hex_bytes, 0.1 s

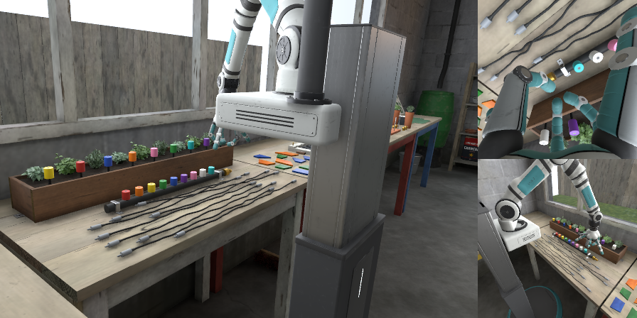R -39 312 1392, 0 100 -1, -83 0 56, 21, tips 0 -19 133, 113 -37 129, 11 15 133, -11 15 133, -113 -37 129. Base. Camera 455, 1 25 97, 100 -5 0

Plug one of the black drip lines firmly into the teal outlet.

6E87B685E800800800DDD800800800800800800800800800800800800800800800800800800
